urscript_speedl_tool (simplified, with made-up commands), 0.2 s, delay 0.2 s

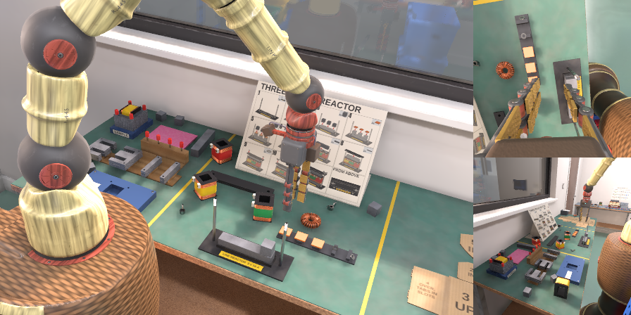R 176 691 862, 3 100 -3, -51 -1 -86, 42. Base. Camera 878, 3 56 83, 100 -6 0

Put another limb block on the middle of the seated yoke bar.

speedl(in_tool([0.082, -0.199, 0.068, -0.02, 0.07, 0.15]), a=5)
rq_move(168)
set_base([0.000, 0.000, 0.00])
